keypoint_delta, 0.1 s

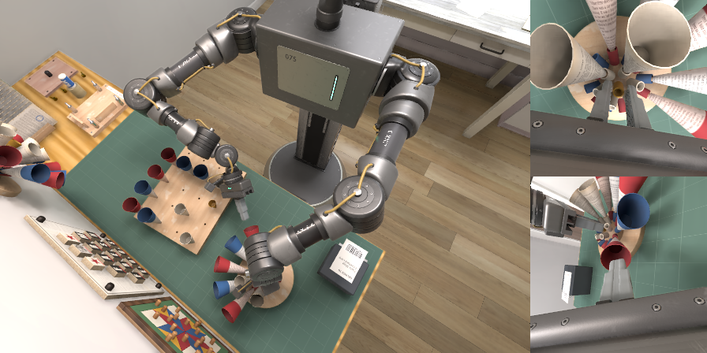R -123 795 206, 24 54 -81, -76 62 19, 0. L -62 842 24, -8 100 -5, -41 1 91, 21. Base. Camera 925, -6 91 40, 100 7 0

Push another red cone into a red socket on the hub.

R473463509496529518494526520 L502493500498500504502500495 B500500500
